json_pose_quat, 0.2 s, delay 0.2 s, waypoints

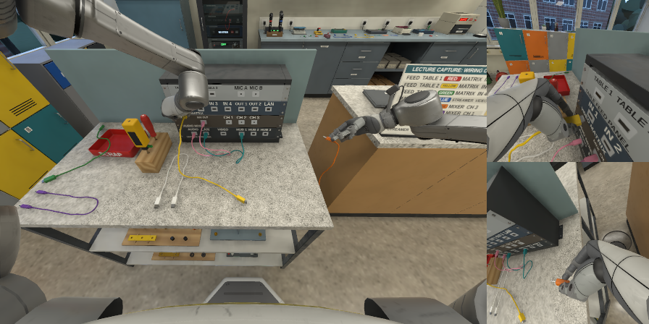R 597 -327 1027, -30 85 -43, 81 -1 -59, 2, tips 16 35 135, 19 58 136, 7 48 68, -11 47 60. L 707 240 1058, 61 0 -79, 0 -100 0, 8, tips 15 -31 135, 18 -61 136, 7 -48 68, -11 -47 60. Base. Head 0 48. Camera 135 -2 1410, 67 0 -74, 0 -100 0
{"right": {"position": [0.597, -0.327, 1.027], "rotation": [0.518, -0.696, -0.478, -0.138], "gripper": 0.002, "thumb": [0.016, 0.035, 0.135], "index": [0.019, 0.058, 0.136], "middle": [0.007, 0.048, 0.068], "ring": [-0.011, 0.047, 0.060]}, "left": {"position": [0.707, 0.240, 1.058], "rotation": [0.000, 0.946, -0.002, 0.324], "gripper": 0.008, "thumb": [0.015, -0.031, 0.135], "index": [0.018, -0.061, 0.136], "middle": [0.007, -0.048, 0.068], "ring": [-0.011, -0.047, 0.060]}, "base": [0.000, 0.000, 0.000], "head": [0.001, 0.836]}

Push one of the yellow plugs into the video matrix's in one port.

{"right": {"gripper": 0.000, "thumb": [0.023, 0.051, 0.130], "index": [0.021, 0.041, 0.130]}, "left": {"gripper": 0.000, "thumb": [0.021, -0.047, 0.130], "index": [0.020, -0.045, 0.129], "middle": [0.007, -0.049, 0.067]}, "base": [0.000, -0.001, 0.000], "head": [0.001, 0.833]}
